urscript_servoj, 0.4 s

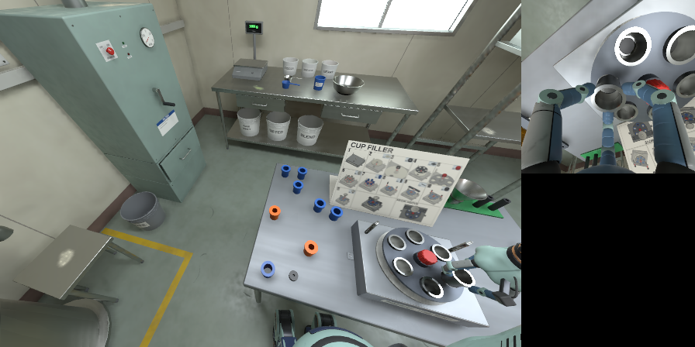R joints 58 13 122 11 40 -85, 196 -336 157, 0 -1 -100, 95 31 0, 45, tips 0 -30 146, 27 15 146, -27 15 146. Torso joints 260. Base. Camera 52 216 706, 66 5 -75, 7 -100 0
servoj([1.0170, 0.2275, 2.1322, 0.1993, 0.7017, -1.4787])
rq_move(175)
set_thumb([0.000, -0.030, 0.146])
set_index([0.027, 0.015, 0.146])
set_middle([-0.027, 0.015, 0.146])
set_torso([0.260])
set_base([0.000, 0.000, 0.0000])

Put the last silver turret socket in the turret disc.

servoj([1.0096, 0.2710, 2.1445, 0.2093, 0.6493, -1.4860])
rq_move(202)
set_thumb([0.000, -0.007, 0.136])
set_index([-0.003, 0.000, 0.130])
set_middle([0.003, -0.001, 0.130])
set_base([0.000, 0.000, 0.0001])
